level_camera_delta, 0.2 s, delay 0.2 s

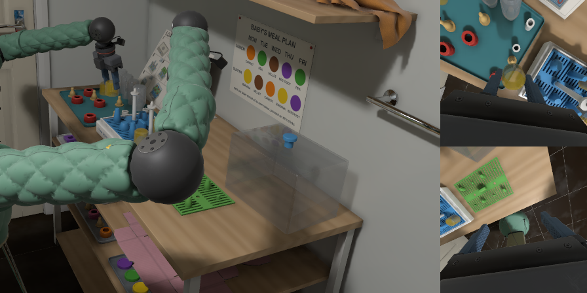R -43 485 1225, 0 100 0, 31 0 -95, 110. L -333 642 1823, 14 98 17, 73 1 -68, 47. Camera 798, 4 42 90, 99 -10 0

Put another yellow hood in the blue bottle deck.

R500500500500500500500 L533481401498518500490
